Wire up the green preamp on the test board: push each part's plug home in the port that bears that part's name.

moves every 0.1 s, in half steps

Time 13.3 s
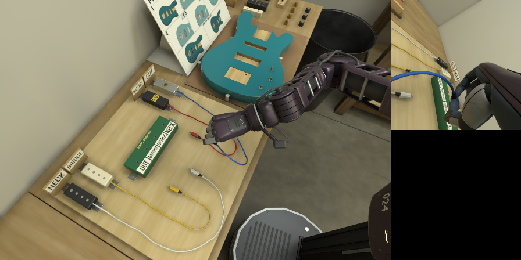C559 R510633322456589513415463464003t515528590i515548592m505538553r492534548l482534543e597619370

R442428500443544498500t501504498i501496498r500501499e439504480
R428450500443544498500
R418474500445544496500r500501499
R408494501445544496500
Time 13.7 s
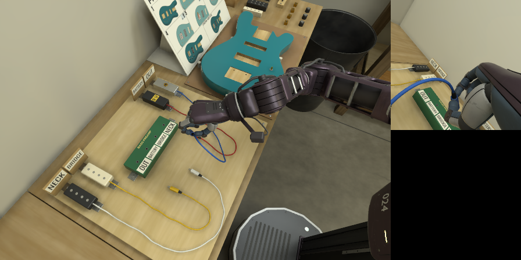C559 R495624322459591490409459506003t515528590i516548592m505538553r492535547l482535543e585621365

R402506502445544496500t501506497i501495497
R400514502445544496500t501507497i501494497
R402518502445544496500t501508497i501493496
R409530499445544496500t500509496i501492495
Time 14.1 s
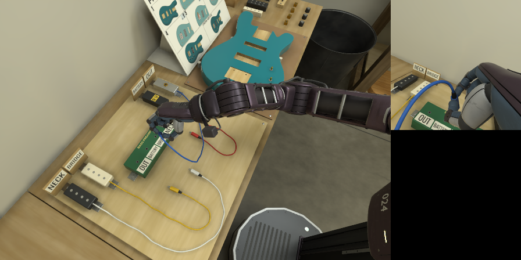C559 R476627322456584469415473546003t515528590i515548591m505538553r492536547l482535543e571627352

R420546494446544498500t501510495i502491495
R433566491450542495500i502491495
R445578489456538497500e477530434
R456582487468528498500t501509496e485524447
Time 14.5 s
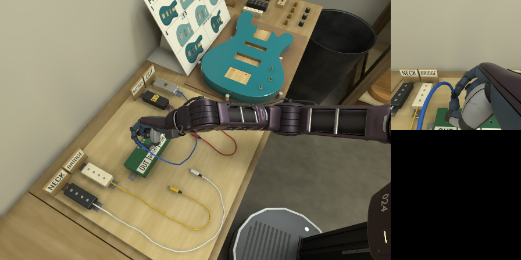C559 R463639320448573455431496572002t514529590i516549592m505538553r492536547l482535543e564633338

R465574488481518499500
R480558491
R492536494
R498516496t502508497i501492496
